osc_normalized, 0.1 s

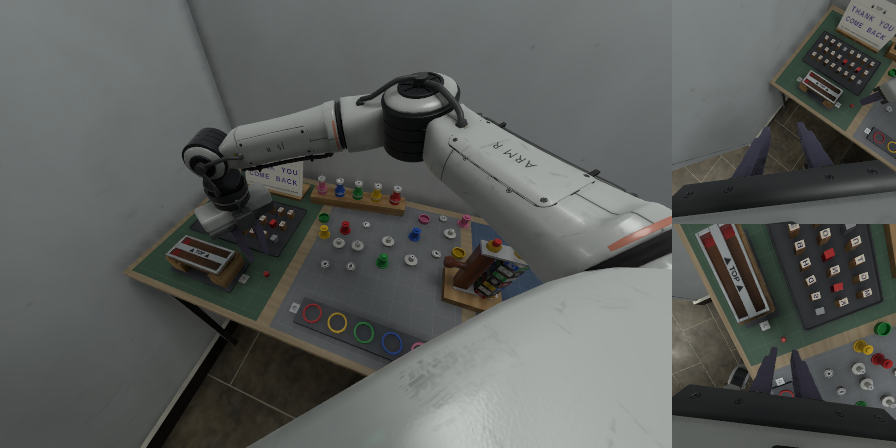R 502 7 916, 0 -1 -100, 26 -97 1, 26. L 428 321 1135, 38 0 -93, 0 -100 0, 49. Base. Head -25 48. Camera 141 -33 1358, 61 -28 -74, -42 -91 0

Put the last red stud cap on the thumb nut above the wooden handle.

[0.000, 0.000, 0.000, 0.000, 0.000, 0.000, 0.60, 0.000, 0.000, 0.000, 0.000, 0.000, 0.000, 0.24, 0.000, 0.000, 0.013, 0.000, 0.000]
